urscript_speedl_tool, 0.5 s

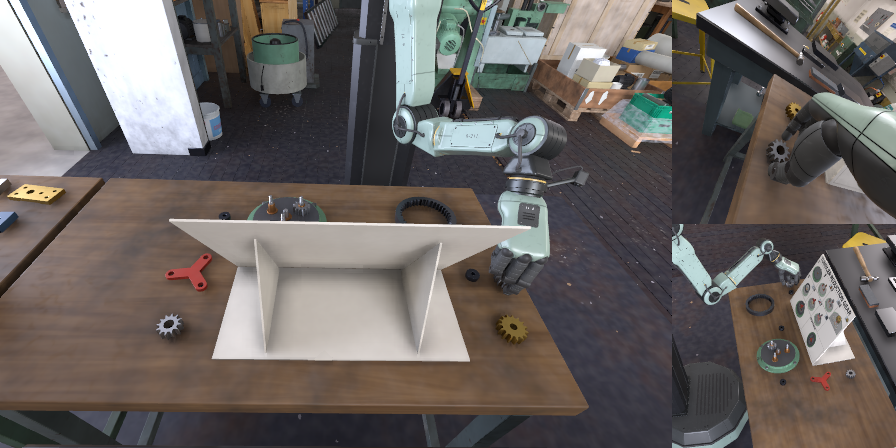R 359 487 395, 0 100 0, -24 0 -97, 28, tips 19 24 149, 19 89 150, 8 52 89, -14 49 80. Base. Camera 511, 2 68 74, 100 -4 0

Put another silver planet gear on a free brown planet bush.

speedl(in_tool([0.002, -0.001, 0.004, 0.00, 0.00, 0.00]), a=5)
rq_move(216)
set_thumb([0.000, 0.013, 0.000])
set_index([0.003, -0.019, 0.000])
set_middle([0.000, 0.000, 0.000])
set_ring([0.000, 0.000, 0.000])
set_base([0.000, 0.000, 0.000])
